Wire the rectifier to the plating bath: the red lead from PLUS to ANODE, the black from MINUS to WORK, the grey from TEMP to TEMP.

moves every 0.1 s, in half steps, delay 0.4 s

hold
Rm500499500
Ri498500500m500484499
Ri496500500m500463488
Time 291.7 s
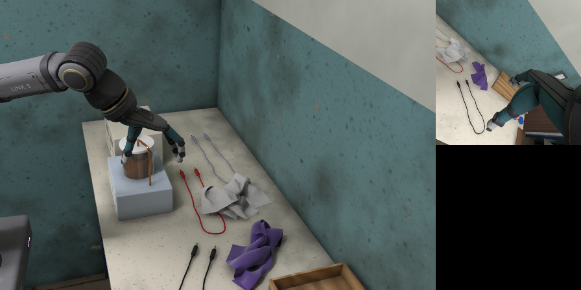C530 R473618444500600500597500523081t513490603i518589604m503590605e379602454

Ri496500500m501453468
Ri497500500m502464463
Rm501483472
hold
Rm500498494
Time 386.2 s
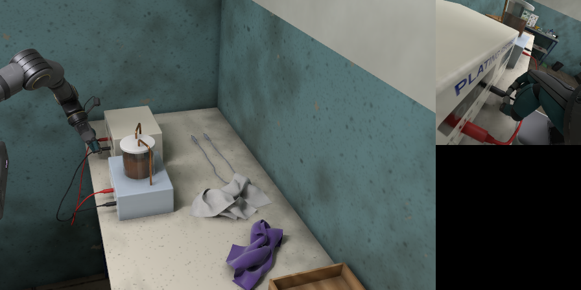C530 R410705590539591512528501404000t514530590i516546591m506537555e382617546

hold
hold
hold
R502500499
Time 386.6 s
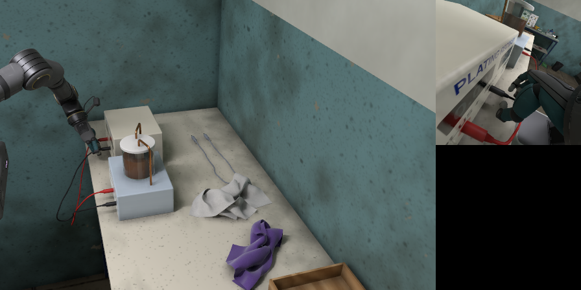C530 R410705590539591512528500404015t514520591i514559591m506537560e382617546

R502496499
R497482497
R491462495
R485428491
R483398490
R485374491
R491366495
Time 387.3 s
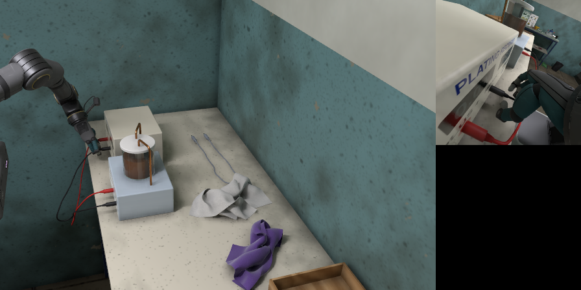C530 R409704590539591512528500404015t514520591i514559591m506537562e381616546

R497376497
R499392498e486454473
R501420497
R501444497
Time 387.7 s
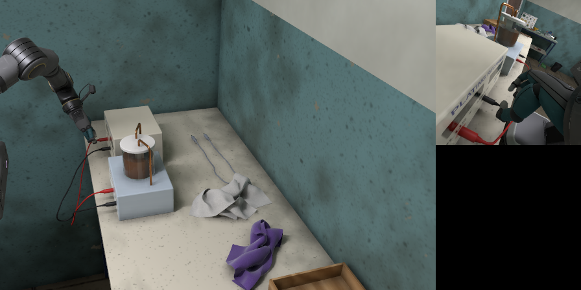C530 R407693589539591512528501404015t514520591i514559591m506537562e380607542

R501468497
hold
hold
hold
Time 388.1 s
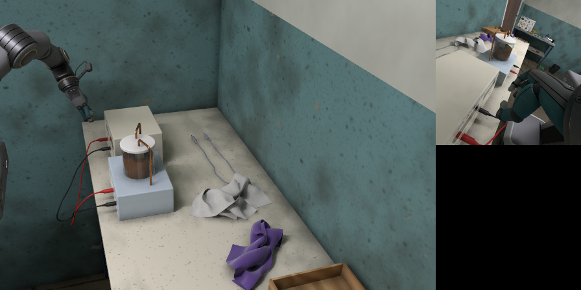C530 R406673589539591512528501404015t514520591i514559591m506537562e378598537

hold
B503499500
B513497500
B527494500
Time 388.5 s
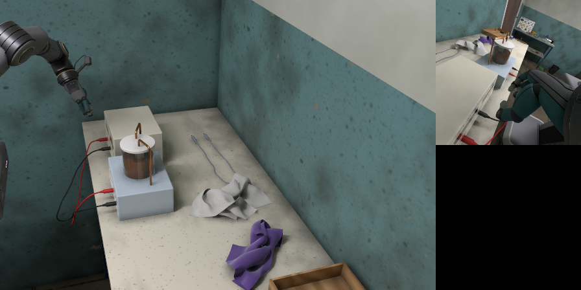C530 R406669589539591512528501404015t514520591i514559591m506537562e377596536

B541490499
B552487499
B559485499
B562485499
B562485499
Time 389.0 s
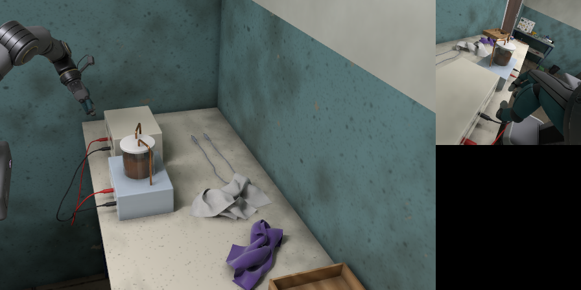C530 R411668589539591512528500404015t514520591i514559591m506537562e382596536

B557486500
B549488500
B537491499
B524495499
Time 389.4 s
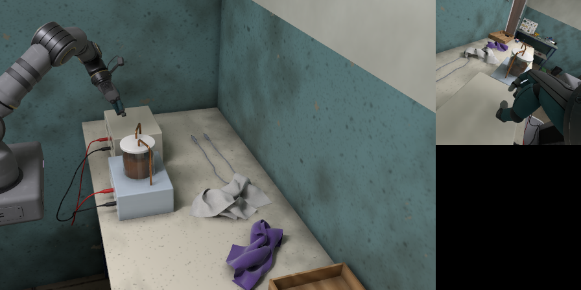C530 R432669590539591512527501404015t514520591i514559591m506537562e406596538

hold
hold
hold
hold
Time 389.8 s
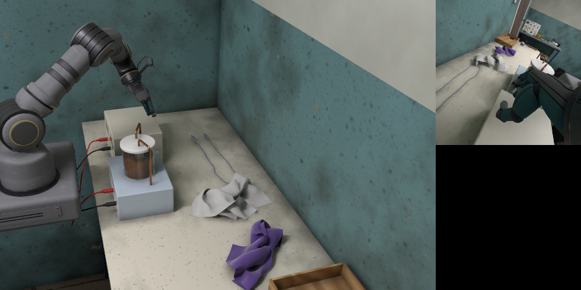C530 R455669592539592512527501404015t514520591i514559591m506537562e427596539

R504500498
hold
hold
R504502500500494500500
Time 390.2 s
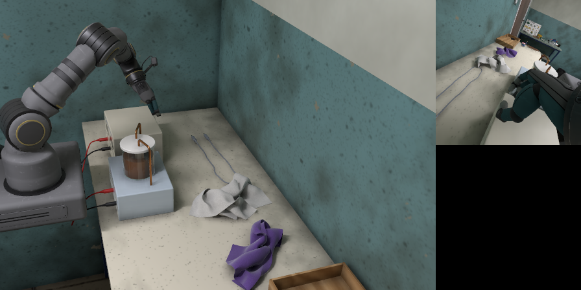C530 R458669592539591512527501404015t514520591i514559591m506537562e429596540

R509508505500486500500
R518516512500474500500
R525522518503462501500
R529526522503454501500
R532528523503450501500
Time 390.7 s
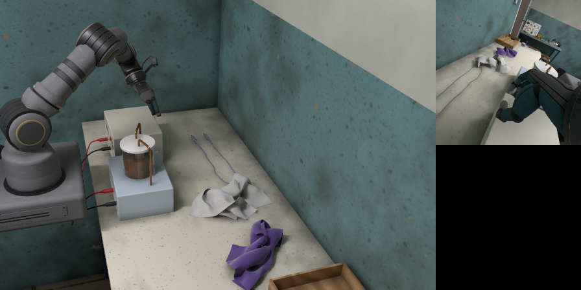C530 R459669593539591512528500404015t514520591i514559591m506537562e429596540

R532528525503448501500
R532530525503448501500
R532528525503448501500
R532530525503450501500
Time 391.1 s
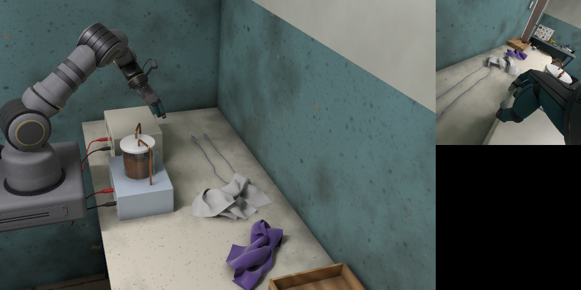C530 R461671595537591517541501409015t514520591i514559591m506537562e430596538

R532530525503448501500
R534530525503448501500
R532528525502448504500
R532528525502450504500
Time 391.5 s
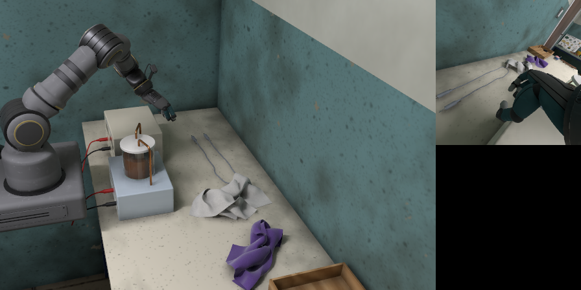C530 R466676600530591527565502424015t514520591i514559591m506537562e432596536

R532528525502450504500
R534530525503448501500
R534530525503448501500
R534530525503448501500
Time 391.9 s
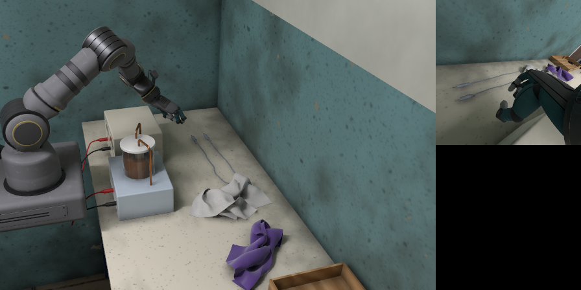C530 R471682605518591536585503448015t514520591i514559591m506537562e434597533

R533530527501450502500
R533528527501450502500
R535528526501450502500e531540485
R535530526502448504500
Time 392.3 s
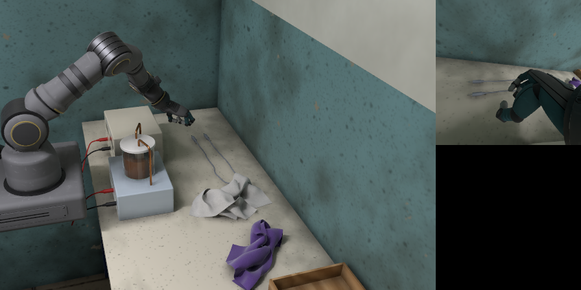C530 R476687609506592540596505474015t514520591i514559591m506537562e438599531

R533530527502448504500
R533530527501450502500
R530530524503456501500
R528530521503462501500
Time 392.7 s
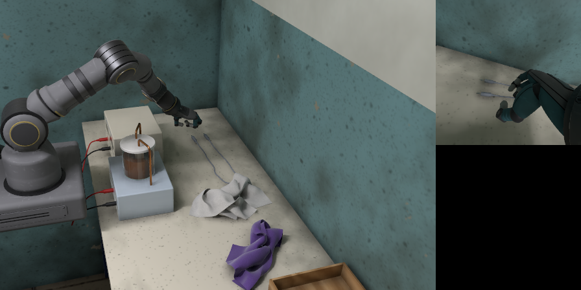C530 R480691613496592540600506498015t514520591i514559591m506537562e442604529

R521530513503474501500
R511528506500484500500
R503520503
hold
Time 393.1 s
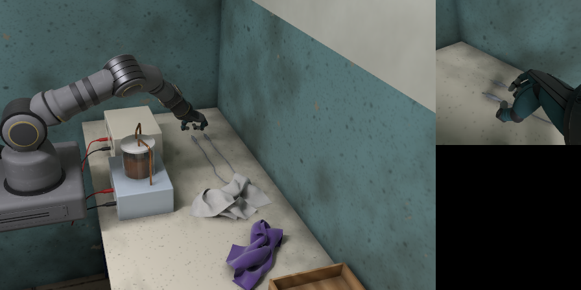C530 R485697618482591536595508529015t514520591i514559591m506537562e447613528

hold
R501500497
hold
hold
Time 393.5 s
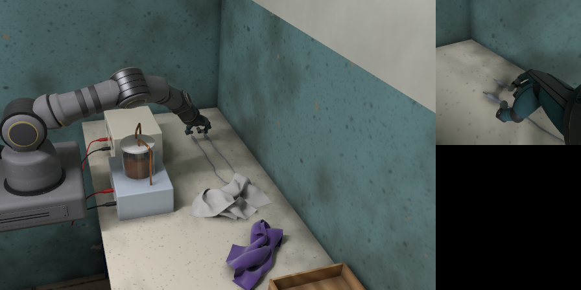C530 R488701620477591534591508540015t514520591i514559591m506537562e449620527

R498506505t500501500
R495516513499502498500t500503499i500497499m500500499
R492528523t500502500i500498500m499500500
R491534525t500502500
R494536522499502498500t501505499i501496499m500500498
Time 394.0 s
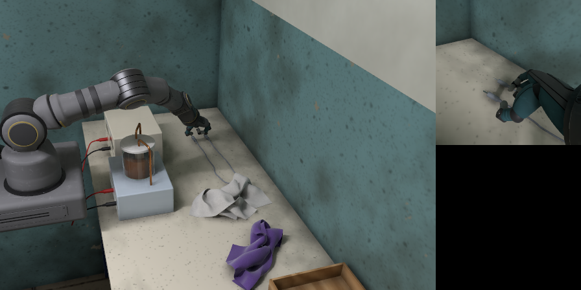C530 R488702620477591534591508540015t514520591i514559591m506537562e449620528

R497534514t500499500i500499500m500499500
R499528507t500502499i500496499m500500499
R501522502t500499501i500500501m500500501
R500514500t500502500i500498500
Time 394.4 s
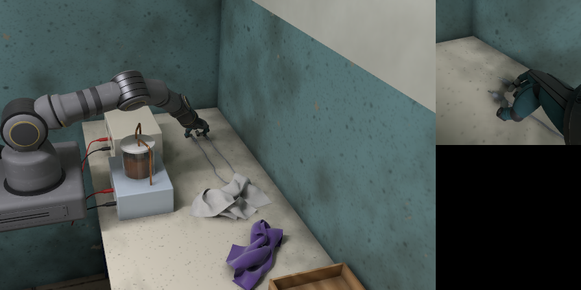C530 R487707623478592534592507540012t514523590i514557591m505537562e448623531

Rt500499501i500501501m500500501
Rt500499500
Rt500502500i500498501
Rt500505500i500496501
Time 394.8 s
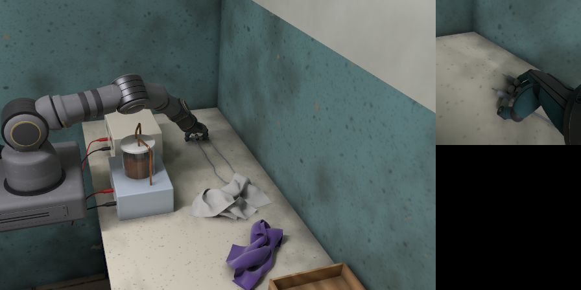C530 R486711625479592533592507539009t514524590i515554591m505537561e447627534

Ri500495500
Ri500495500
Ri501495500
Rt500499499i500498499
Rt501503497i501496497m500500498
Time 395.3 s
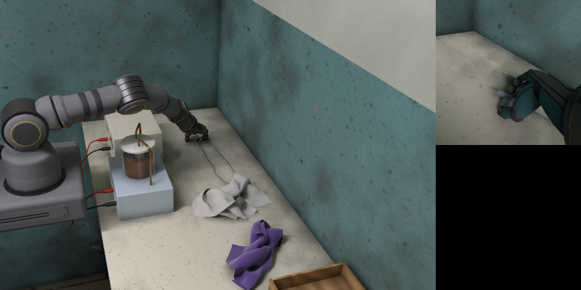C530 R486712625479592534592507539006t514526591i515553592m505536562e447627534

Rt501507495i501493495m500500497
hold
Rt501505498i501495498m500500497
Rt500503500i500497500
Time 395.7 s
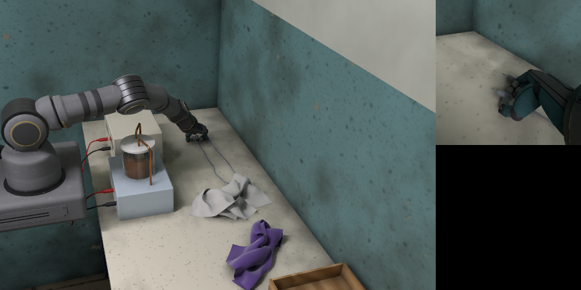C530 R486712625479592534592507539003t514528591i515549592m505536562e447627534

Rm500500497
hold
Rt501503499m500500497
hold
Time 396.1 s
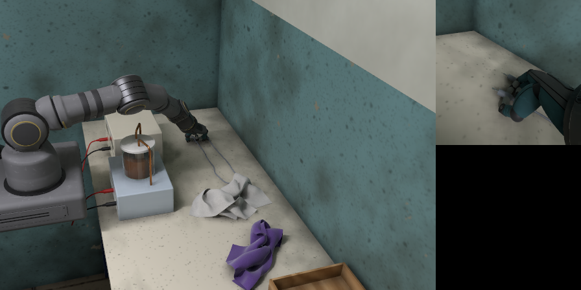C530 R486712625479592533592507539001t515529589i516548590m505537559e447627534

R499494503
R495480509m500501499
R490470522t501505498i501496498
R483464537
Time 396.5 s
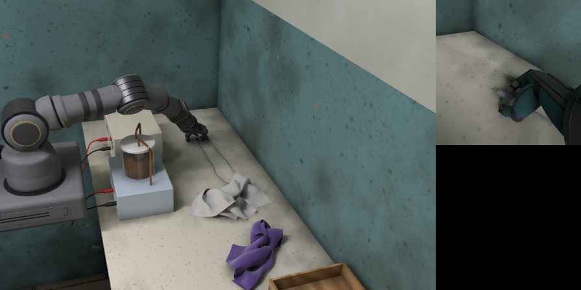C530 R486712625479592534592507539002t514528590i515548591m505537556e447627534

R479466552
R476472562
R477476560
R481482547
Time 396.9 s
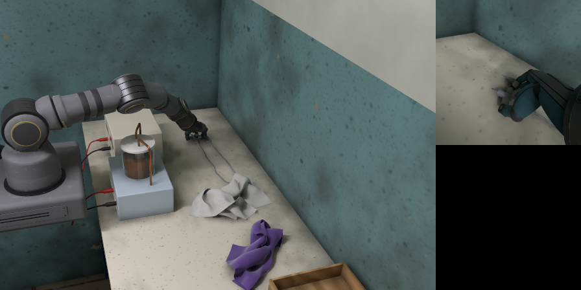C530 R486710626479592533592507539002t515528590i515548592m505537554e447626535

R485488532
hold
hold
hold
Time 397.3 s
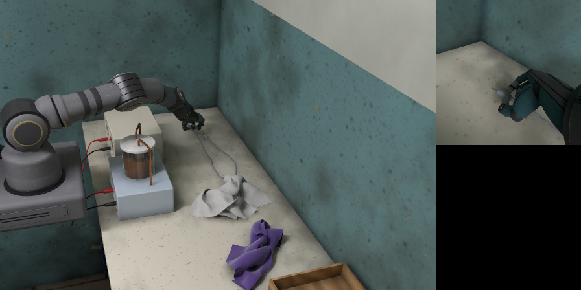C530 R483705634479592533592507539002t515528590i516548592m505537554e444628540

hold
hold
hold
R497488493502506499500
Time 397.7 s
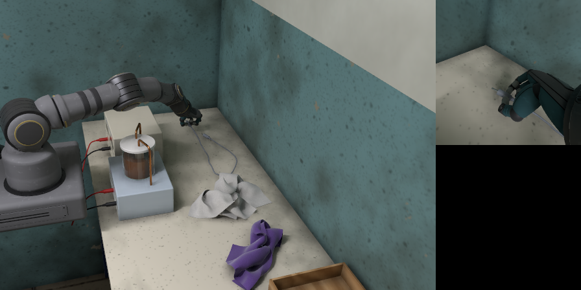C530 R481704639479592533592507539002t515528590i516548592m505537554e442629543

R494476485502514499500
R487454471501526497500
R481438456499538498500
R479426446499546498500i500495498
R479424441501550497500t500505498i501494497m500500499
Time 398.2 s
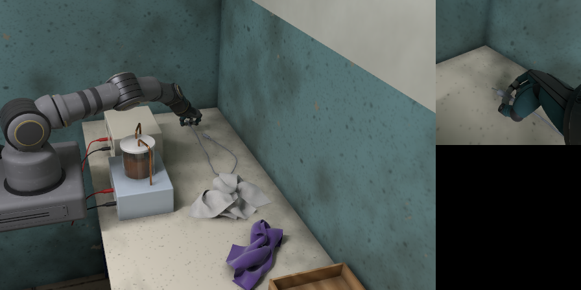C530 R480703639479592534592507538002t515528590i516548592m505537554e442629543

R481430441501550497500t500506498i501493497
R481438441498552496500t501507497i502493496
R484446442498552496500t501508496i501492495
R485452443499552498500t502509496i502491495
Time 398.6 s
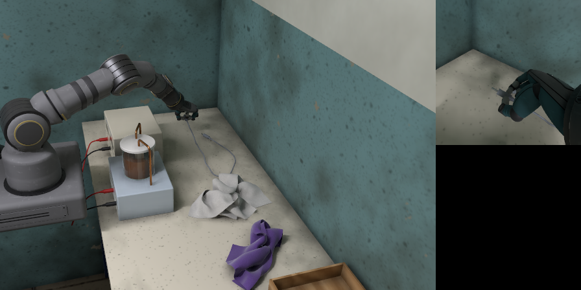C530 R478695634486592537597506522002t515528590i515548592m505537554e441616541

R485458445499550498500t501509496
R486462447497550499500
R488468446497552499500
R488470446497552499500
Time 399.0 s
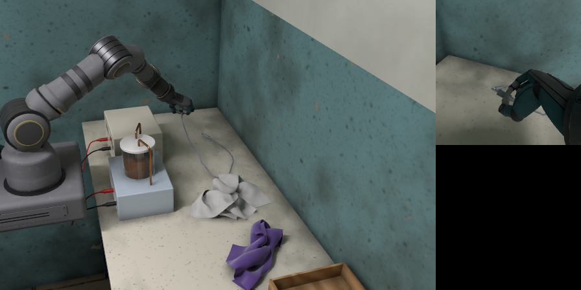C530 R476685625499592540600504494001t514528590i516547591m505537553e436604538

R490474446497552499500
R491476447497552499500
R489476448497552499500
R490476450498550501500t503510495
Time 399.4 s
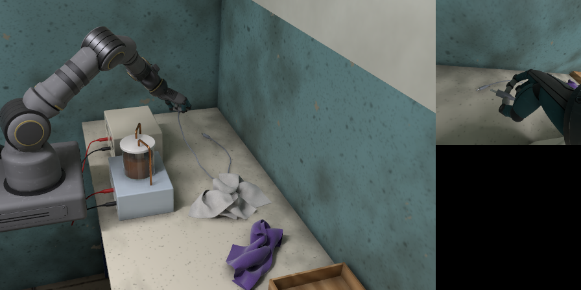C530 R474678616512592538593502464001t514528590i519547591m505537553e433598537

R491478454498546501500
R494482459498540501500
R496486469498530501500
R497490477498520501500t503507497i498494497
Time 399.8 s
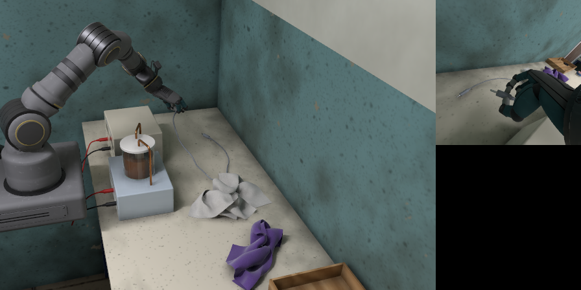C530 R473675608522592533581501442001t514529590i519547591m505537553e430595537

Rt503504498i498496498
hold
Ri499497498
hold
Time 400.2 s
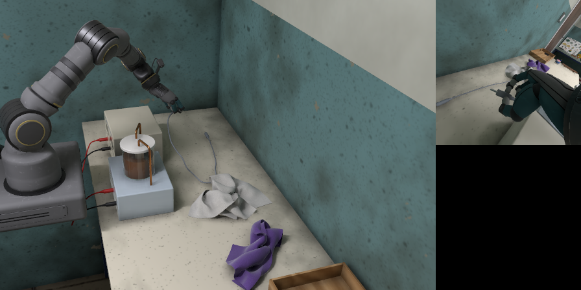C530 R472672602529592527566501425001t514529590i519547591m505537553e429594538

hold
hold
hold
R488500492500502500500
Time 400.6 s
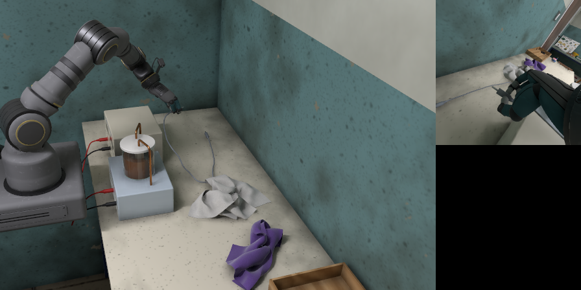C530 R471671600530592525562501422002t516528590i515548592m505537553e429594538

R474500485500504500500
R458498477
R447498473500506500500
R444498470498506501500t500504499i501496498m500500501
R442500470498506501500t499505499
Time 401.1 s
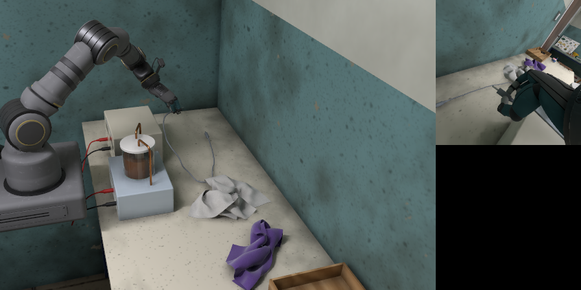C530 R471671600530592525562501422002t516528590i515548592m505537553e429594538

R442500470499506503500
R441498469499506503500t500505498i501495498
R441498469499508503500t501506497i501494497m500500499
R441498469t501507496i501493496e487484490
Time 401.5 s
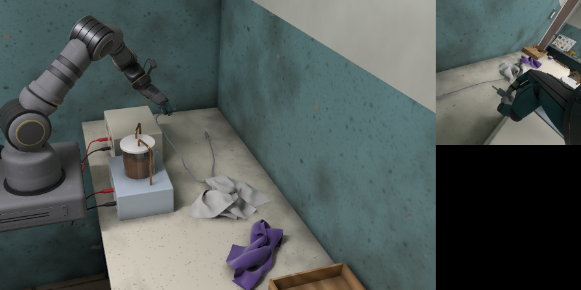C530 R464671596531592524560501420002t517528590i515548592m505537553e426591536

R439500469498506501500t501508496i501492495
R441500469498506501500t501509496
R441500469498508501500i502491495
R441498469t501508497i501493496
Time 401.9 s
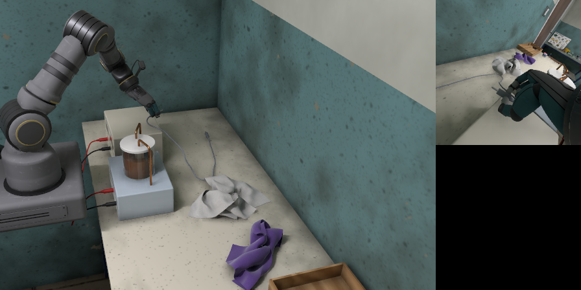C530 R454671592531592523558501418002t515528591i516548592m505537554e423587534

R441498469499506503500t501507497
R442498470501506502500t501506498i501494497
R442500470499508503500t501505498i501495498
R442500470i501494497
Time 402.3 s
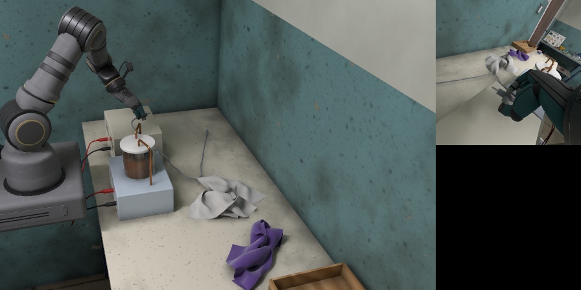C530 R445671587532593521555500416001t515529590i515547591m505537553e421585533

R441500469499506503500i501495497
R441498469499506503500t501506497i501494496
R441498469501508502500t501507497i501493496
R442498470498508501500
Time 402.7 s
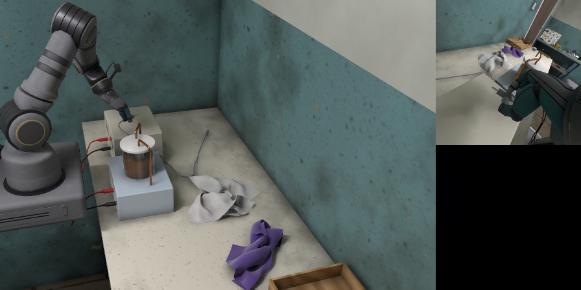C530 R436671583532593520552501415001t515529591i515548592m505537553e417582532

R442500470t501509496i502492495
R440500471498506501500t501506498i501494497
R436506473499506503500t501505498i501495497
R435514475499508503500i501494497
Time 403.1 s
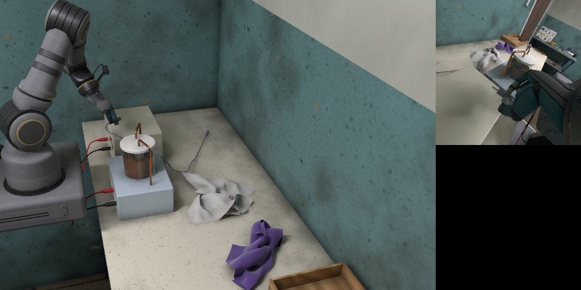C530 R425671578532593519549501413001t515529590i515548592m505537553e414580531

R448538485499510503500t501507497i501493496
R466564493499510503500t501508496i501492495
R482584499499510503500t501507497i501493496
R491592499499510503500t501503499i501496498
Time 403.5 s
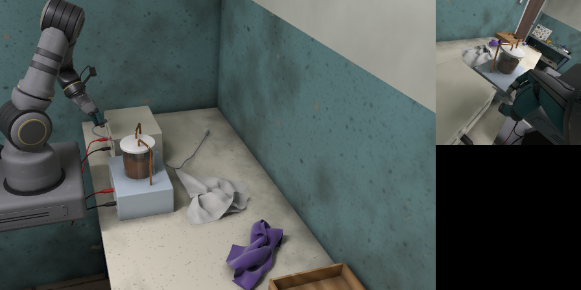C530 R417671574532593517546500411001t515529590i516548592m505537553e411579532

R493594499499510503500t501504498i501495497
R495594498499508503500t501506498i501494497
R498592501501508502500t501507497i501493496
R501586502501506502500t501508496i502492496
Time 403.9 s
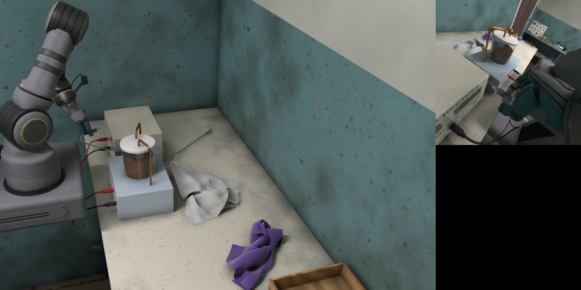C530 R408680572532594515541500409001t515529590i515548592m505537553e413584539

R507568501t501509496i502491495
R510548502501502502500
R510524502
Rt501506497i500494496
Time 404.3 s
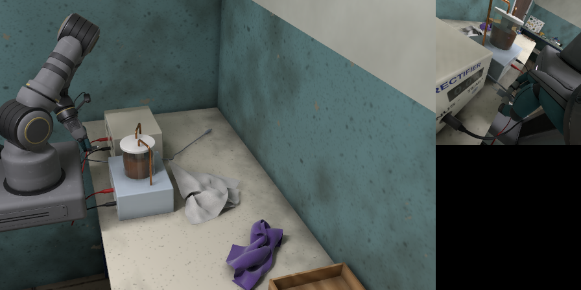C530 R407695572532594512537500407002t515528591i515548592m505537553e415594549

Rt501504499i500496498
R502500499t501504498i500496498
hold
hold
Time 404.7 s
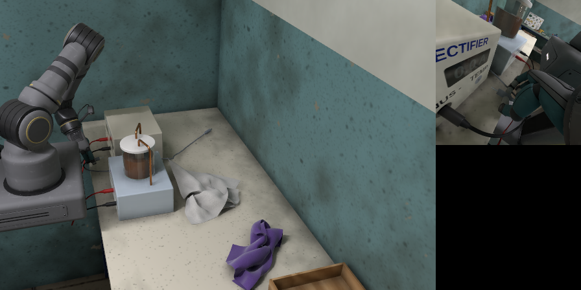C530 R408704572532594512535500406001t515529590i517547592m505537553e416601554

hold
R509498501500504504500
R517496504499508507500
R525496507497512512500
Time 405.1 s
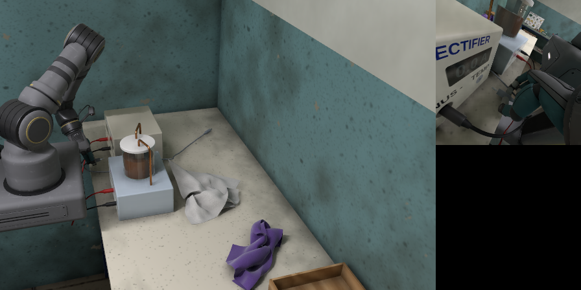C530 R409705572531594512535500406002t515528591i516548592m505537553e416601554

R528496510495512513500
R527498508497510512500
R525498507
R521498504500504504500
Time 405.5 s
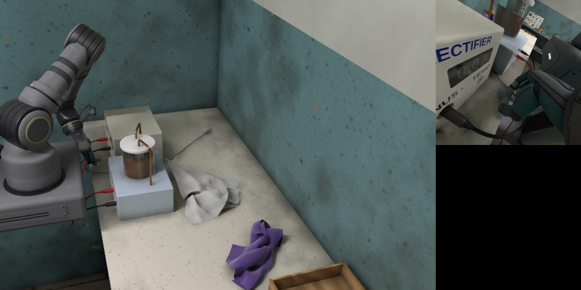C530 R409705573531594512534500406002t515528591i516548592m505537553e417601553

R519498505
R519498505
R517500504
R512500502
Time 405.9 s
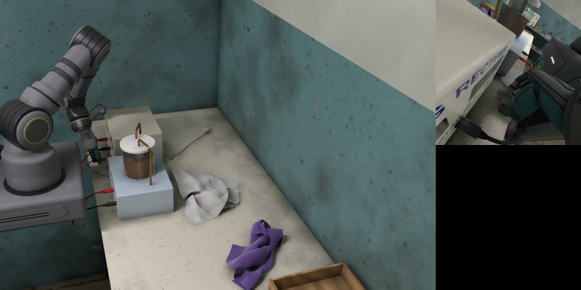C530 R413704574525597508528501404002t515528591i516548592m505537553e421602551

hold
Rt501505498i501495497
Rt501506498i501494497
Rt501507497i501493496
